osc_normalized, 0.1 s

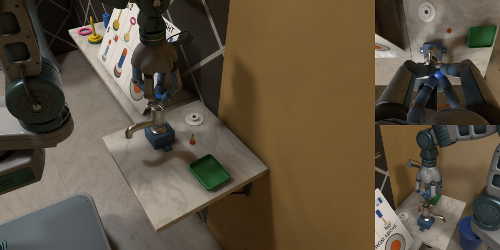R 484 -91 187, 0 0 -100, -66 -75 0, 13, tips 0 -16 156, 20 0 157, 0 16 157, -13 0 156. Camera 245 -700 705, 34 63 -69, 88 -47 1

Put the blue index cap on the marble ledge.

[-0.030, -0.131, -0.022, 0.000, 0.000, 0.000, 1.00, 0.000, 0.000, 0.000, 0.000, 0.000, 0.000, 0.000, 0.000, 0.000, 0.000, 0.000, 0.000]
